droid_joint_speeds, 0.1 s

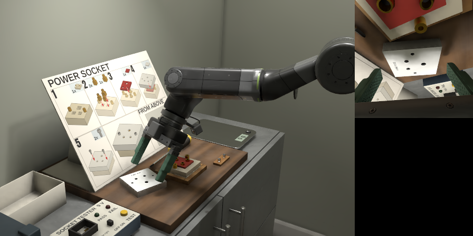R joints -28 52 43 30 70 -67, 673 384 69, 2 55 -84, -100 3 -1, 102. Torso joints 263. Camera -58 892 550, 72 -59 -36, -63 -78 1

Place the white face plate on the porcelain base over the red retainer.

[0.01, 0.02, -0.04, -0.01, 0.06, -0.04, 0.07, 0.000]
